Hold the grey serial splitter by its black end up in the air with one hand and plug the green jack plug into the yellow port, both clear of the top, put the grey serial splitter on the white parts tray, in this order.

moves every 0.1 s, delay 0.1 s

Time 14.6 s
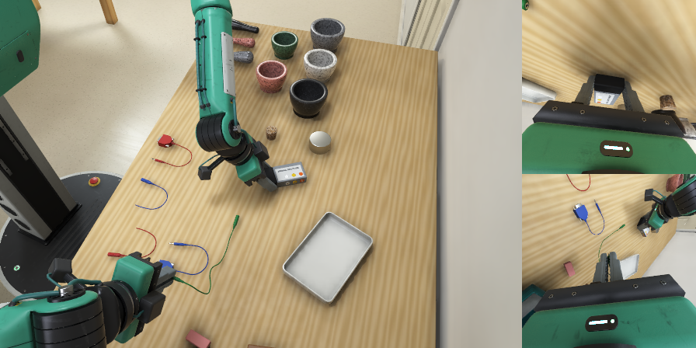C552 R462660318529573561532432566005e352622280 L506694394549587510479500598050e468599469

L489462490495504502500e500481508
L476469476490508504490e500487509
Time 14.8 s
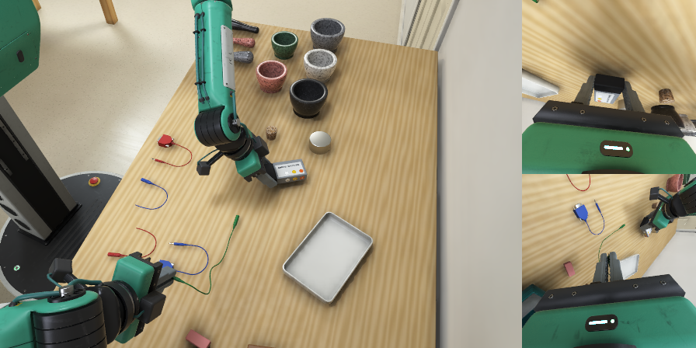C552 R462660318529573561532432566005e352622280 L505689393549587509480501598051e468597470

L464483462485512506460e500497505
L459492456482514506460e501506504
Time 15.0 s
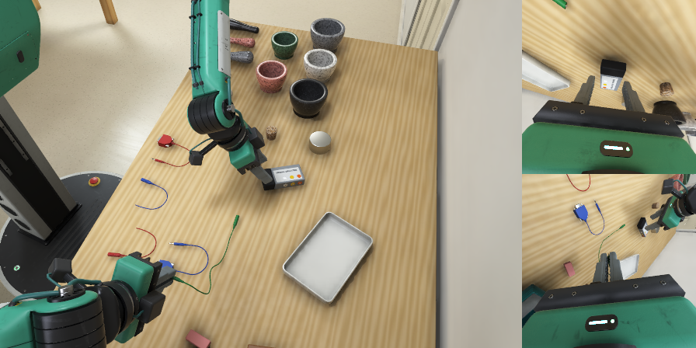C552 R462660318529573561532432566005e352622280 L498681386546589497488510599046e468593473

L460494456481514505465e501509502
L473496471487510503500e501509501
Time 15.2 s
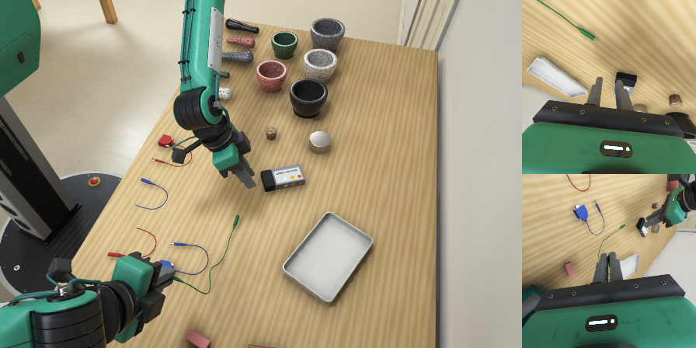C552 R462660318529573561532432566005e352622280 L490680377541589481497522597003e468594474

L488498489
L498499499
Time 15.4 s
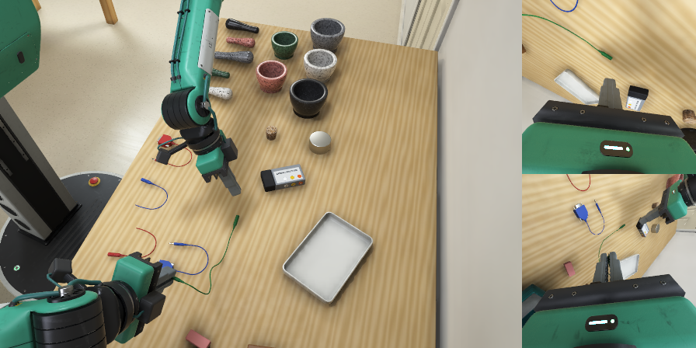C552 R462660318529573561532432566005e352622280 L485679371538588472502530596000e468595474

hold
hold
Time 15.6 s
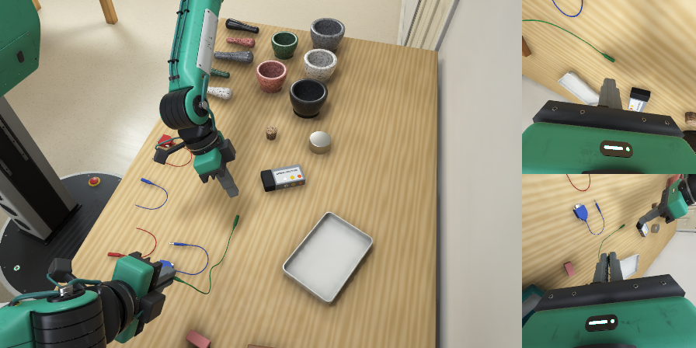C552 R462660318529573561532432566005e352622280 L485679371538588472502530595000e468595474

L500499502500500500540
L504499507502498499540
